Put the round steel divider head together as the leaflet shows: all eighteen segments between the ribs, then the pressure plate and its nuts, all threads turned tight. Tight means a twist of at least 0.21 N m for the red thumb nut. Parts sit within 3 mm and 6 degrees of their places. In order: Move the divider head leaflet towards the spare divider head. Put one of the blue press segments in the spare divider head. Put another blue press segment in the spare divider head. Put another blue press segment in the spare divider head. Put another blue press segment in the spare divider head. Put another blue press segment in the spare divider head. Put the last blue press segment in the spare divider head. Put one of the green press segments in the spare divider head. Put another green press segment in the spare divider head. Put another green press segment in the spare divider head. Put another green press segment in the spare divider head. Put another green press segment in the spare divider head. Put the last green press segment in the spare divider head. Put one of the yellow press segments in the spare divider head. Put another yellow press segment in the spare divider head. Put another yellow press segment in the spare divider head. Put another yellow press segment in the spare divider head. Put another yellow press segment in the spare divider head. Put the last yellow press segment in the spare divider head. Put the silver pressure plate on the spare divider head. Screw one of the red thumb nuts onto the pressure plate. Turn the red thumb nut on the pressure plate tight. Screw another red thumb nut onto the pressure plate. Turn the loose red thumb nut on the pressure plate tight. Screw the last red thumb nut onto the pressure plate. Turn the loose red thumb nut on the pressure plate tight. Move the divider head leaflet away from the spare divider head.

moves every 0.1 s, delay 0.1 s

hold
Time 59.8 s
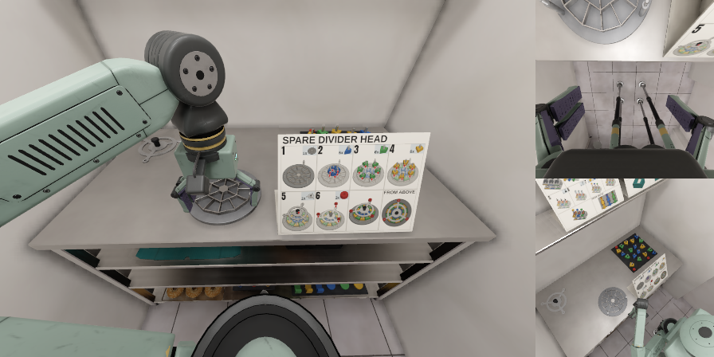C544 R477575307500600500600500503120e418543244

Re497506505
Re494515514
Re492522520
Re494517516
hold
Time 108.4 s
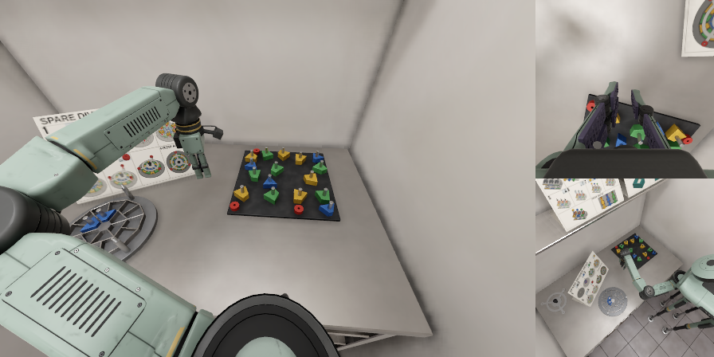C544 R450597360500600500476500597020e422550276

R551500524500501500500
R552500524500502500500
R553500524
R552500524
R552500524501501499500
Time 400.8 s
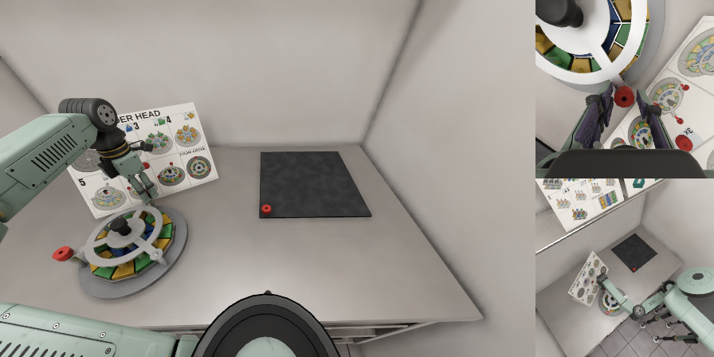C544 R404604341500600500409500541038e416550251

R500500500500447500500e499502499
R500500500501447499500
R500500500501447500500e502495499
R500500500500448500500e500502500
R500500500500448500500
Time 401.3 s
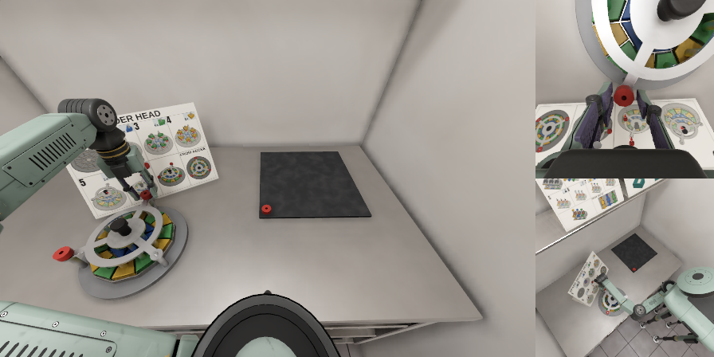C544 R404604341500600501419500441038e416549251

R500500500500446500500e501497500
R500499499500447500500e498504500
R500500500500446499500
R500501500500447499500e501498500
R500500500500448500500e499503501
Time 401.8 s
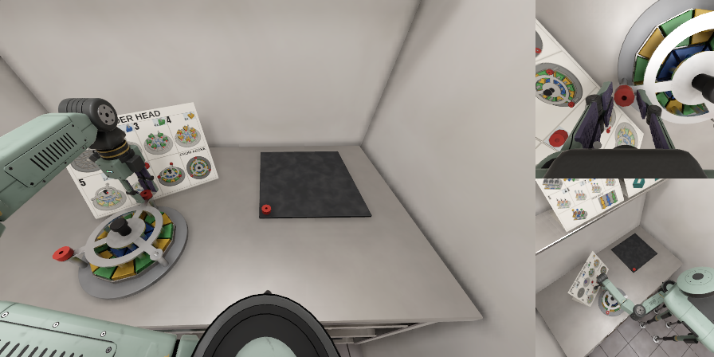C544 R404604340500600500495500400038e416549251

R500500500500447500500
R500500500500449500500
R500499500500460500500e500499500
R500500500500475500500e497508500
R500501500500488500500
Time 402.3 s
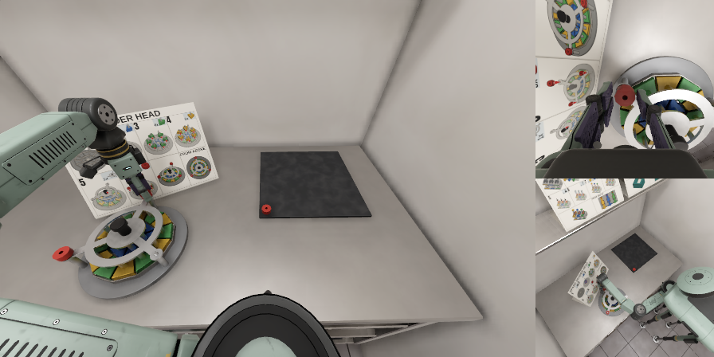C544 R404604341500600500574500433038e416548251

hold
hold
R500500500500500500462
hold
hold
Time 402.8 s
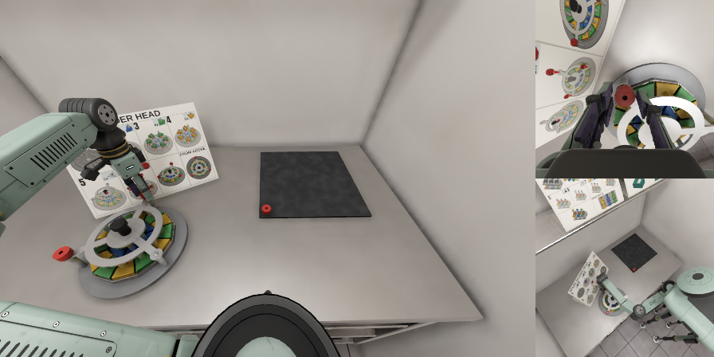C544 R404604340500600500581500441036e416549251

hold
hold
hold
hold
hold
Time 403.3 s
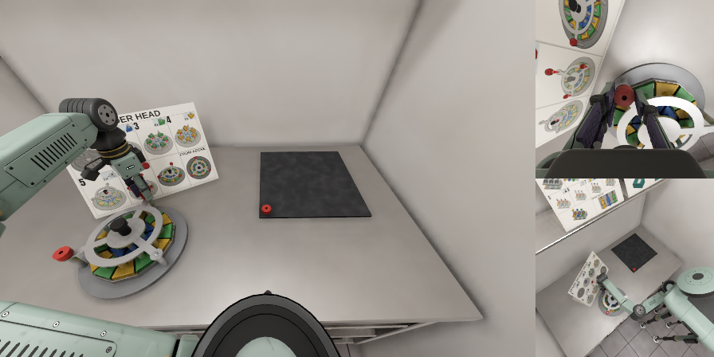C544 R405604340500600500581500441030e416549251

R499500501500521500500
R499500501500543500500
R499500501500552500500e495515502
R499500501500553500500
R499500501500554500500
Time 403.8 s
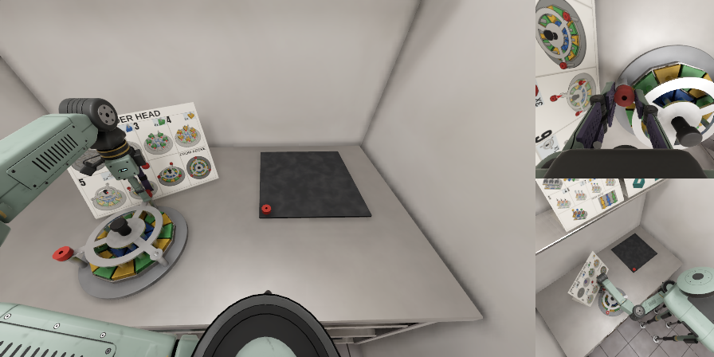C544 R404604340500600500536500407030e414554251

R500499501500554500500
R500499501500553500500
R500499500500553500500
R500499500500553500500
R500499500500553500500
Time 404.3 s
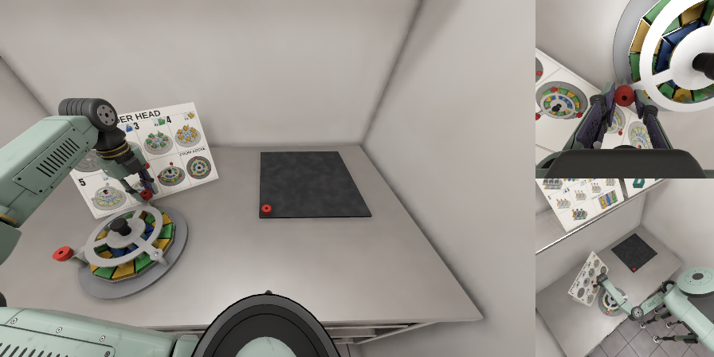C544 R404604340500600500443500418030e413559252

R500499500500552500500
R500499500500552500500e500500500
R500499500500552500500e501495500
R500499499500551500500
R500499499500551500500
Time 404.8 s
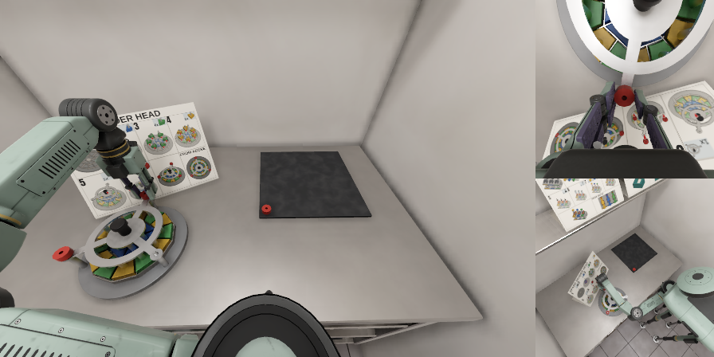C544 R404604341500600500401500490030e413560252

R500499499500553501500
R499499499500552501500e501495500
R499499499500553501500e502491498
R499499499500552501500
R499499499500552501500
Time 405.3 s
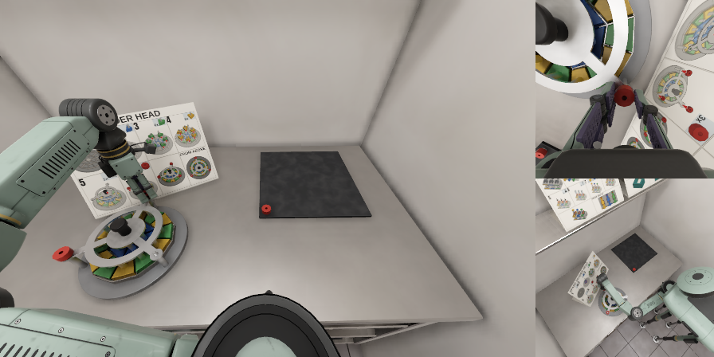C544 R405604341500600500434500575030e413559252

R499499499500553501500
R499499499500552501500e501495499
R498499499500542501500
R498499499500532501500e501495498
R498499500500527500500
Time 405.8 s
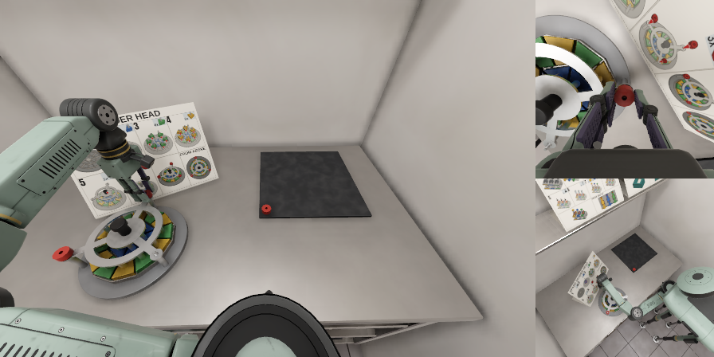C544 R405604341500600500517500598030e413560252

R498499500500525500500
R498499500500524501500
R498499500501521501500
R498499500501518501500
R498499500500516501500
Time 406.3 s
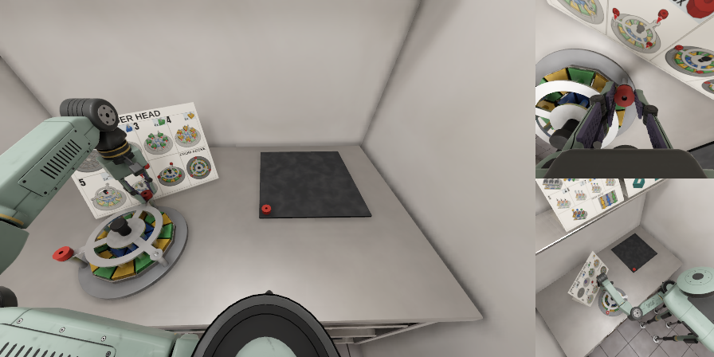C544 R405604341500600500558500582030e413561252

R499499499500512500500
R499499500500507500500
R498499500500504501500
R498499500500504501500
R498499500500504501500
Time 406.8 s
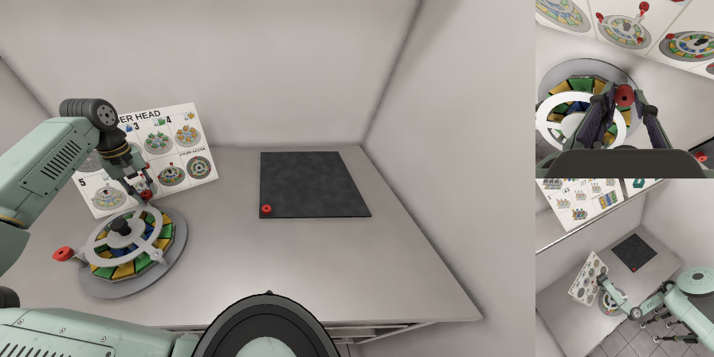C544 R405604341500600500571500570029e412561253

R498499500500504500500
hold
hold
R500500500500500500500
hold
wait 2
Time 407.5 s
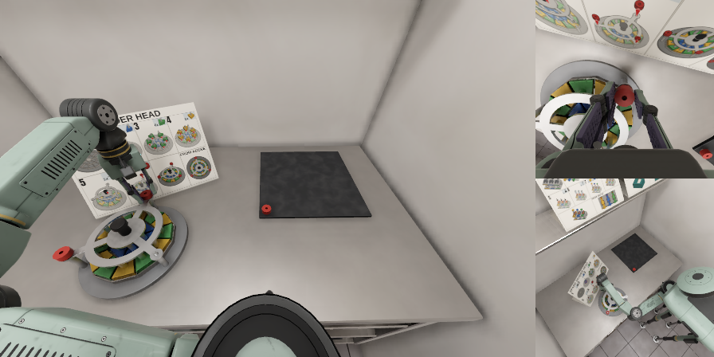C544 R405604341501600500574500567029e412562253

R499500500500500500512
hold
R500500500
hold
hold
hold
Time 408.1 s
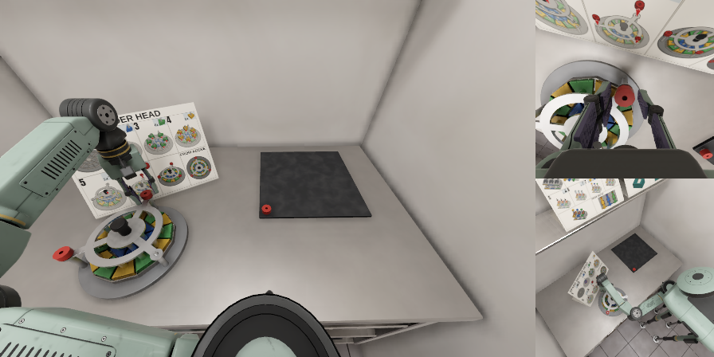C544 R405604341501600500574500567042e412562253

R499491500501500501500
R500481500
R506472500500498500500
R516470500500493500500
R532479500500483500500
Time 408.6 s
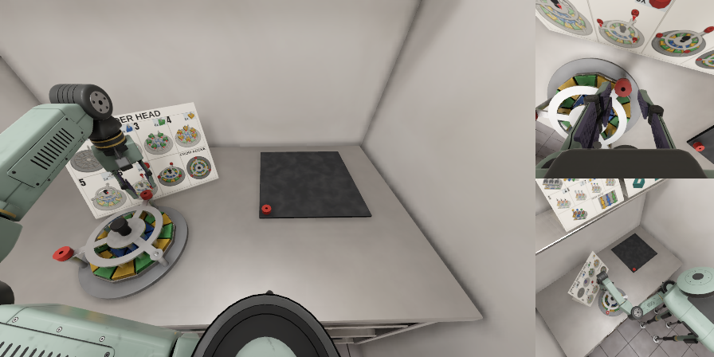C544 R406595341500600500572500569042e413558253

R546491499500474500503
R552498499500468500500
R552499499500464499500
R549499499500462499500
R546500499500463499500
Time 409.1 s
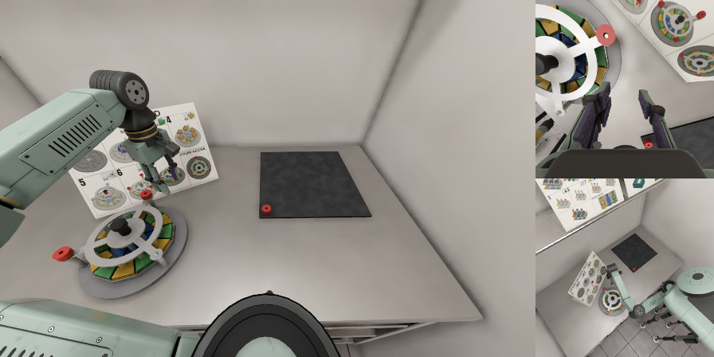C544 R431591340499600501528500596045e416550253

R543501499500463499500e506487506
R542500499500462499500e504493510
R542500500500462499500e502499513
R541501500500463499500e503499515
R542502500500462499500e504500518
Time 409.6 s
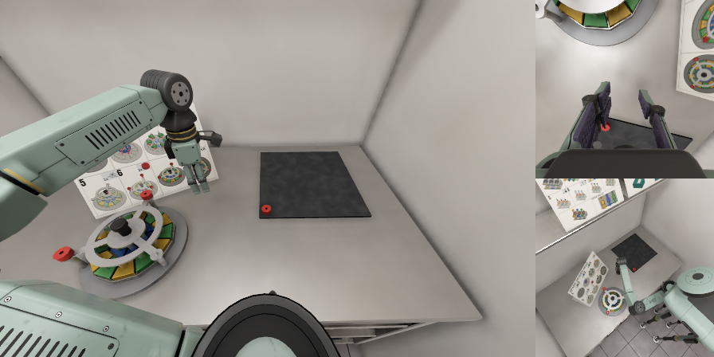C544 R453591340499600500461500592045e418545257

R542502499500463499500e505498517
R543503499500463499500e505499520
R544505499500463500500e506500523
R548510499500463500500e507505529
R550515499500464500500e507510533
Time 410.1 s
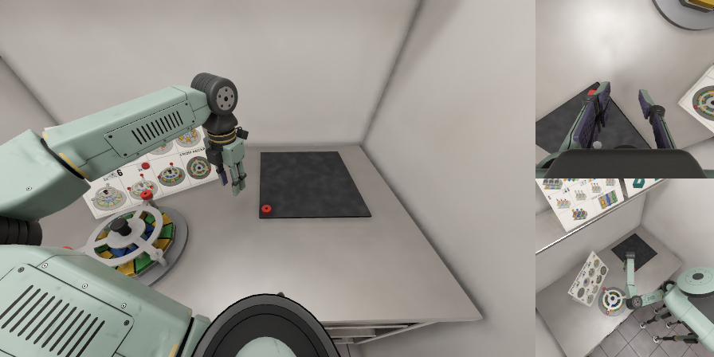C544 R476593340499600500412499547045e421544267

R548522500501469499500e509511534
R542528500501475499500e508515532
R532532499500483499500e505522528
R519531500500491499500e502520519
R509525500500496499500e500513509
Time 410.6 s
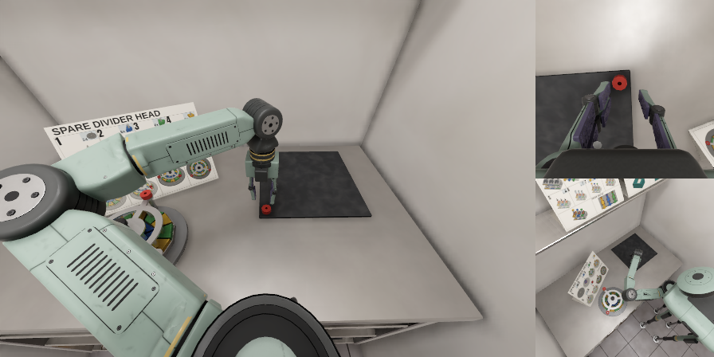C544 R497607340499600500400499503045e425550285

R503517500e499507503
R501509500e499505501
hold
hold
hold
R499507500
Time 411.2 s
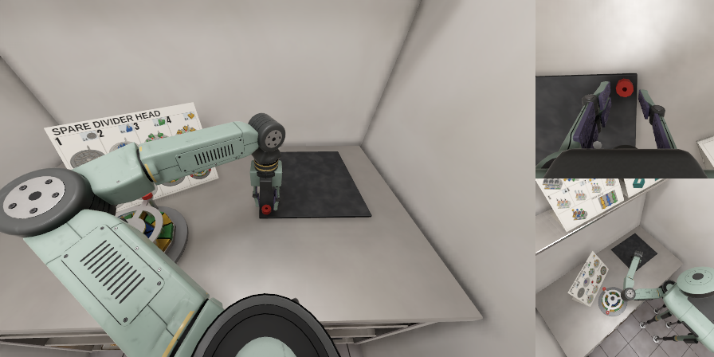C544 R499613340500600500400500501045e425555287

R499514500
R500517500
R500515500
R500511499
R500507500
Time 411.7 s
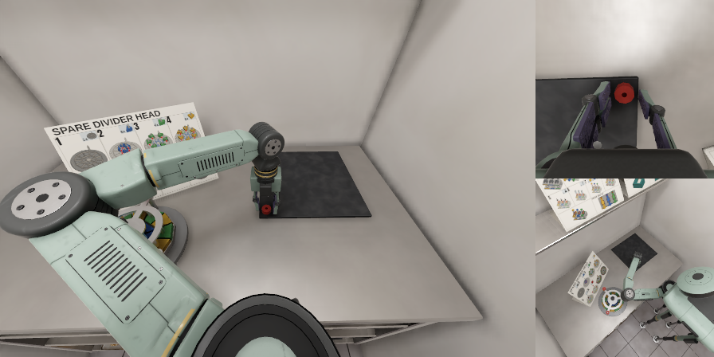C544 R499619340500600500400500501045e425557288

R500504500
hold
hold
R500499500500500500477
hold
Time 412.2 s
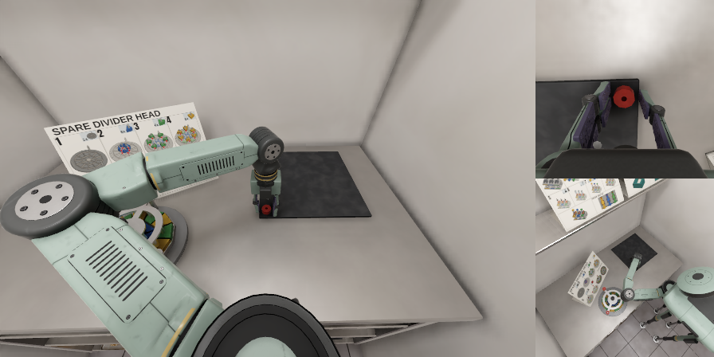C544 R499621340500600500400500501045e425558288

R500500500
hold
hold
hold
hold
